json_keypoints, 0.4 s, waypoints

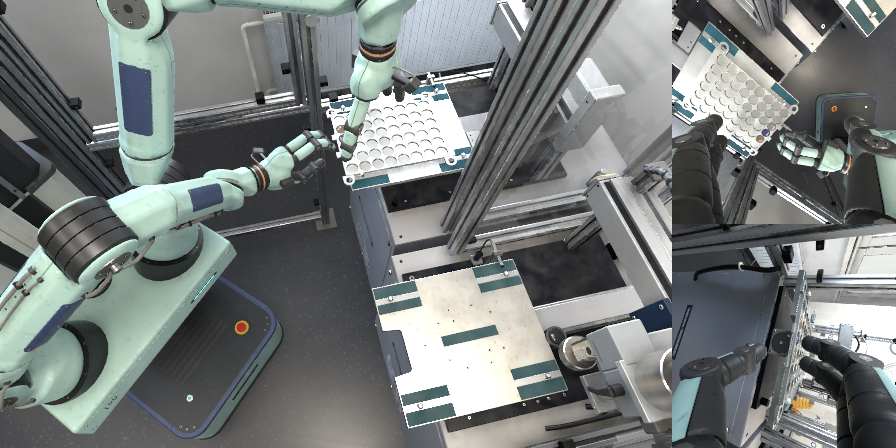R 257 552 8, 31 89 -34, 11 33 94, 44, tips 0 -34 176, 15 32 178, -15 32 178. L 389 555 220, 0 0 -100, 0 -100 0, 152, tips 0 92 177, 15 -91 178, -15 -91 178. Camera 651 44 913, -25 36 -90, 84 54 -2
{"right": {"points": [220.7, 445.1, 49.1, 253.8, 541.2, -22.3, 260.9, 562.0, 37.8], "thumb": [0.0, -34.2, 176.3], "index": [15.2, 32.2, 177.8], "middle": [-15.2, 32.2, 177.8]}, "left": {"points": [389.1, 554.6, 339.7, 389.1, 468.5, 219.7, 389.0, 640.8, 219.7], "thumb": [0.0, 92.0, 176.6], "index": [15.2, -90.6, 178.0], "middle": [-15.2, -90.6, 178.0]}}

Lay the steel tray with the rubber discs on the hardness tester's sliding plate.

{"right": {"points": [223.9, 452.9, 44.8, 259.2, 551.5, -20.4, 265.0, 568.7, 33.4], "thumb": [0.0, -30.3, 176.4], "index": [15.2, 28.3, 177.8], "middle": [-15.2, 28.3, 177.8]}}
